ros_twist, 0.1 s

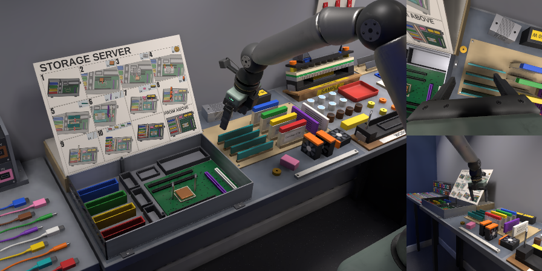R 654 94 111, 26 2 -97, 32 -94 6, 90. Camera -227 790 825, 68 -46 -57, -53 -85 4

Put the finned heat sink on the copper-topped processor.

twist: {linear: {x: 0.082, y: -0.159, z: -0.003}, angular: {x: 0.15, y: -0.17, z: -0.81}}
gripper: {position: 0.096}
